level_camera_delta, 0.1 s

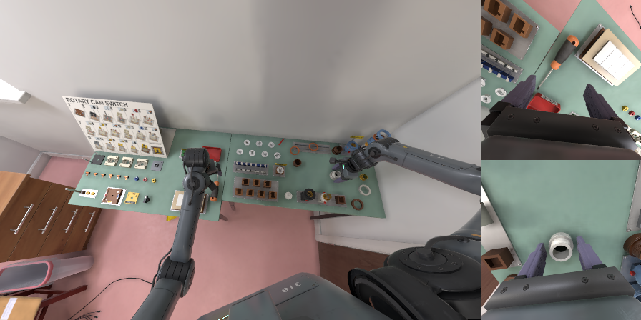R 499 796 252, 0 100 0, 9 0 100, 60. L -144 695 211, 0 100 0, -94 0 -33, 94. Base. Camera 821, 0 92 39, 100 0 0

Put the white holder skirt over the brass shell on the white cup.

R500509500500500500500 L500500500 B500500500
